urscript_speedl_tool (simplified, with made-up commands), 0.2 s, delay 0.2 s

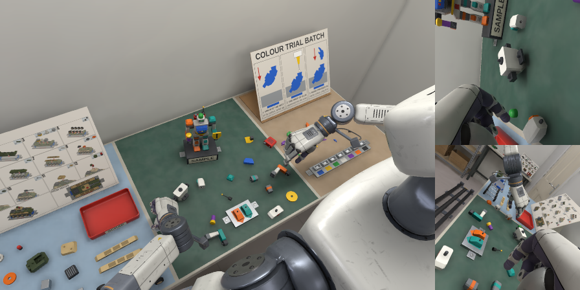R 295 808 568, -24 97 -11, -87 -26 -41, 23, tips 15 20 124, 15 73 126, 7 43 74, -10 40 66, -21 39 60. L -148 907 400, -58 81 9, -16 -1 -99, 30, tips 15 -16 124, 15 -78 126, 7 -44 74, -10 -40 66, -21 -39 59. Base. Camera 960, 4 79 61, 100 -5 0

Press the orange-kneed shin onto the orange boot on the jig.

right: speedl(in_tool([0.000, 0.000, 0.000, 0.00, 0.00, 0.00]), a=5)
right: rq_move(194)
right: set_thumb([0.000, 0.000, 0.000])
right: set_index([0.000, 0.000, 0.000])
right: set_middle([0.000, 0.000, 0.000])
right: set_ring([0.000, 0.000, 0.000])
right: set_little([0.000, 0.000, 0.000])
left: speedl(in_tool([0.034, -0.002, 0.040, -0.01, 0.06, 0.00]), a=5)
left: rq_move(189)
left: set_thumb([0.000, -0.025, 0.000])
left: set_index([0.000, 0.025, 0.000])
left: set_middle([0.000, 0.000, 0.000])
left: set_ring([0.000, 0.000, 0.000])
left: set_little([0.000, 0.000, 0.000])
set_base([0.000, 0.000, 0.00])
